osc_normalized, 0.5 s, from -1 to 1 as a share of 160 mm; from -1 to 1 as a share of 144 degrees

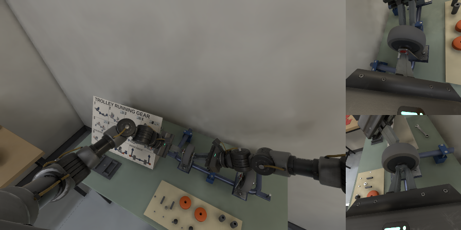R 508 -43 133, 24 78 -58, 95 -30 -1, 14. L 532 42 137, 15 -75 -64, -82 27 -50, 0. Base. Camera 129 12 816, 68 10 -73, 15 -99 0

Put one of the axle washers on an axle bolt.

[0.000, 0.000, 0.000, 0.000, -0.001, 0.000, 0.56, 0.000, 0.000, 0.000, 0.000, 0.000, 0.000, 1.00, 0.000, 0.000, 0.000]
